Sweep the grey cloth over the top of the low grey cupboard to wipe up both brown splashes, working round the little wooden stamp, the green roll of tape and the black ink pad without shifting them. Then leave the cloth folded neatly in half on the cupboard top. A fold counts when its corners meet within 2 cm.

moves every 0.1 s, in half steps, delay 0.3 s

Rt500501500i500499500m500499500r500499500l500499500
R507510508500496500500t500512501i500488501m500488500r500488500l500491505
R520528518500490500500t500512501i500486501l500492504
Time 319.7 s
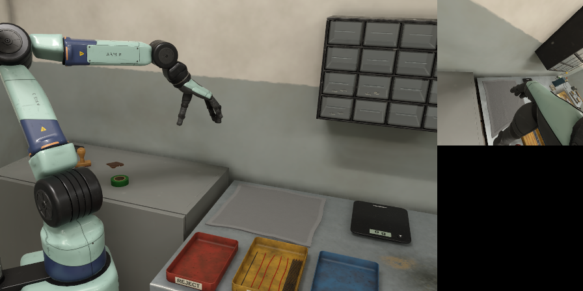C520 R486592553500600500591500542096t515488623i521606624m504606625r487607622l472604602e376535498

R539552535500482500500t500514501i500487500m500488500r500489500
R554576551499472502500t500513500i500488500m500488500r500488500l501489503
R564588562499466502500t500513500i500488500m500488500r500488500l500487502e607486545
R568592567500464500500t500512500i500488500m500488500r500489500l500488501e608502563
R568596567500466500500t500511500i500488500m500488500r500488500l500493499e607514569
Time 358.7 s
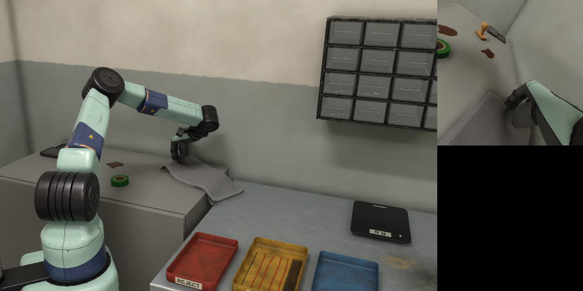C520 R464651613493600506426490567000t518544622i523559626m505556626r487550622l472552609e417568547

R428504526497484497500
R431502525500486500500
R428502526500486500500
R439502523500488500500
R450502517500490500500
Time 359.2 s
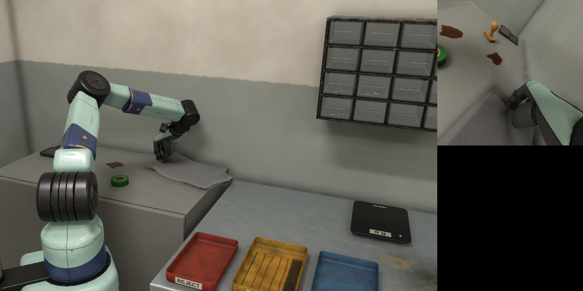C520 R448653619500600500418500557000t517544622i521559626m505556625r487550622l472552609e406571548

R472500509
R485502504
hold
hold
hold
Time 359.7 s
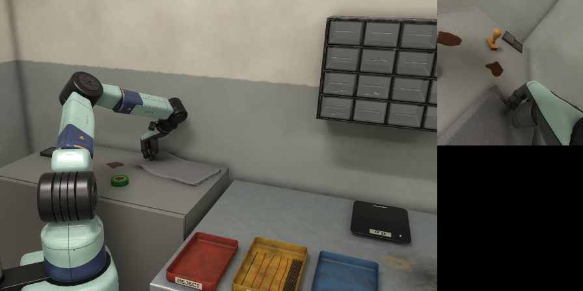C520 R436653623500600500414500551000t517544622i521559626m505556625r487550622l472552609e400572547

R491500505500498500500
R479502508
R463502514500496500500
R455502517500494500500
R448502518500492500500t504534479
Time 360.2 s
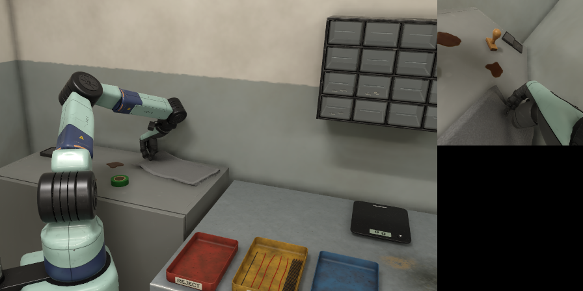C520 R435653624500600500414500550000t517544622i521559626m505556625r487550622l472552609e400572547

R445504514500490500500
R444504512500490500500
R445502510500490500500
R443502509500488500500
R445502505500486500500
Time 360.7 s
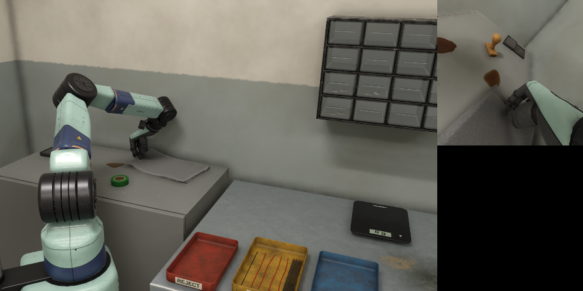C520 R424653627500600500411500545000t517544622i521559626m505556625r487550622l472552609e395573547

R444502503499484502500
R446502497499482502500
R447502491500480500500
R445500486502478501500
R449500477500474500500
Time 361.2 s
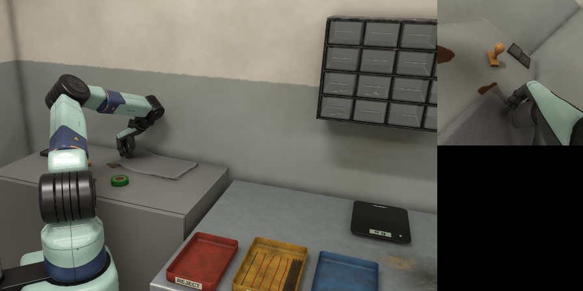C520 R411653629500600500406500535000t517544622i520559626m505556625r487550622l472552609e390574546

R455502468500470500500
R463502461500466500500
R470500455499466502500
R478500452499464502500
R486500449500464500500
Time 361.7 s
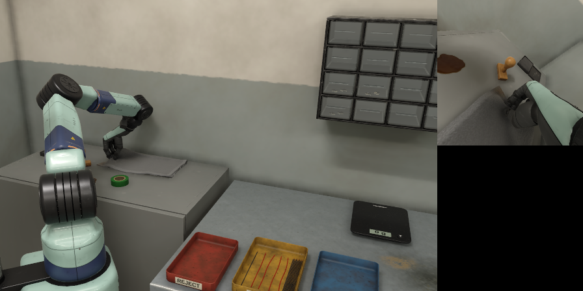C520 R399653624500600500401500515000t518544622i520559626m505555625r487550622l472552609e385573544

R493502448500464500500
R497502448498464499500
R501502450498464499500
R503500451498464499500
R504500458500470500500
